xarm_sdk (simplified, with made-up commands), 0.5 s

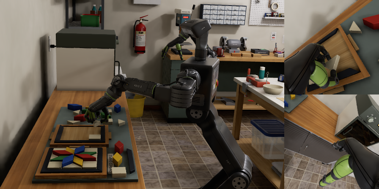R 249 -320 261, -1 0 -100, 97 26 -1, 96, tips 15 -12 123, 21 106 124, 4 106 125, -13 107 122, -28 104 102. L 386 508 58, 0 0 -100, -87 -49 0, 17, tips 17 -24 106, 17 -69 108, 6 -45 64, -10 -42 57, -22 -41 52. Base. Camera -286 1931 615, 30 -92 -25, -95 -32 4
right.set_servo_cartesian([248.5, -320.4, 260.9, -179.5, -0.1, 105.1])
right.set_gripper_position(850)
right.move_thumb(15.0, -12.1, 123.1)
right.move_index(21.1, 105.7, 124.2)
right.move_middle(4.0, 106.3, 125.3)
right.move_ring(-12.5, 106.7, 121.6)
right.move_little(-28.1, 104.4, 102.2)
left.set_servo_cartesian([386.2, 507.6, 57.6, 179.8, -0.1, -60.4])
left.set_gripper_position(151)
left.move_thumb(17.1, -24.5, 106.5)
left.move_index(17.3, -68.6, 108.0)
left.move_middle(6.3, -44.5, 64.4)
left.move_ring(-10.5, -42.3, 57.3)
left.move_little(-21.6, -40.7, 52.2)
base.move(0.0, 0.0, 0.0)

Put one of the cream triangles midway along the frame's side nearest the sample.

right.set_servo_cartesian([249.0, -320.3, 260.8, -179.5, -0.1, 105.1])
right.move_thumb(14.9, -12.0, 123.1)
left.set_servo_cartesian([393.0, 564.3, 57.2, 180.4, 0.2, -14.6])
left.set_gripper_position(16)
left.move_thumb(17.6, -28.0, 105.3)
left.move_index(18.0, -64.1, 106.7)
left.move_middle(6.3, -44.7, 65.1)
left.move_ring(-10.6, -42.6, 57.1)
left.move_little(-21.2, -40.7, 52.2)
base.move(0.1, 0.1, 0.0)
